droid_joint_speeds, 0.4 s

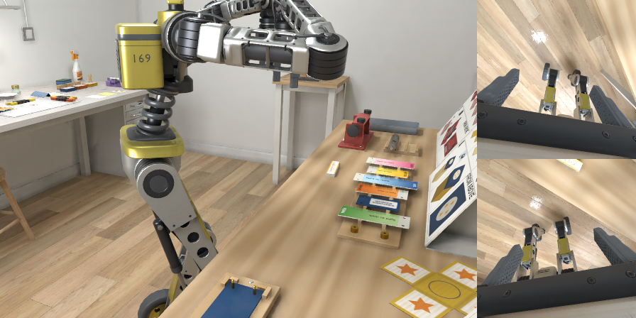R joints 81 39 -60 128 -80 114 -91, 314 -134 262, 0 0 -100, 0 -100 0, 110. L joints 105 44 -87 115 -75 98 -108, 376 149 271, 0 0 -100, 0 -100 0, 110. Torso joints 425. Base. Camera -164 -1213 435, 29 90 -33, 95 -30 1

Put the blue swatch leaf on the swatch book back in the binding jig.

[0.01, -0.01, 0.00, 0.01, 0.01, 0.00, 0.02, 0.00, 0.00, 0.01, 0.00, 0.02, 0.00, 0.00, 0.01, 0.00, 0.000, 0.226, -0.013, -0.294]
